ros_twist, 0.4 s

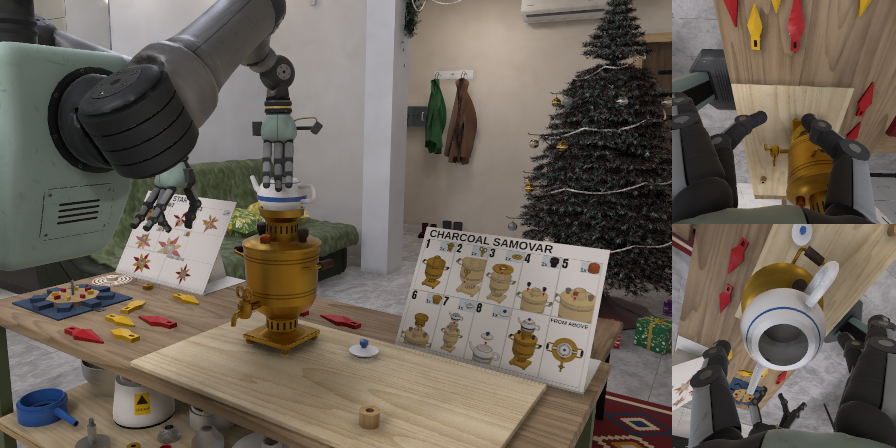R 623 -5 389, 1 -3 -100, -82 -58 1, 126, tips 0 -74 145, 23 94 137, 0 71 147, -23 94 136. L 525 224 280, 0 -1 -100, 100 -5 0, 40, tips 0 30 145, 23 -100 131, 0 -28 146, -23 -100 131. Base. Camera -381 -818 536, 82 54 -19, 55 -83 1

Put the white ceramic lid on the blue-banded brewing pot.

right_twist: {linear: {x: 0.000, y: -0.001, z: 0.060}, angular: {x: 0.00, y: 0.00, z: 0.00}}
right_gripper: {position: 0.126}
right_thumb: {thumb_x: 0.000, thumb_y: 0.000, thumb_z: 0.000}
right_index: {index_x: 0.000, index_y: 0.011, index_z: -0.010}
right_middle: {middle_x: 0.000, middle_y: 0.000, middle_z: 0.000}
right_ring: {ring_x: 0.000, ring_y: 0.011, ring_z: -0.007}
left_twist: {linear: {x: 0.000, y: 0.000, z: 0.000}, angular: {x: 0.00, y: 0.00, z: 0.00}}
left_gripper: {position: 0.039}
left_thumb: {thumb_x: 0.000, thumb_y: 0.000, thumb_z: 0.000}
left_index: {index_x: 0.000, index_y: 0.000, index_z: 0.000}
left_middle: {middle_x: 0.000, middle_y: 0.000, middle_z: 0.000}
left_ring: {ring_x: 0.000, ring_y: 0.000, ring_z: 0.000}
cmd_vel: {linear: {x: 0.000, y: 0.000}, angular: {z: 0.000}}
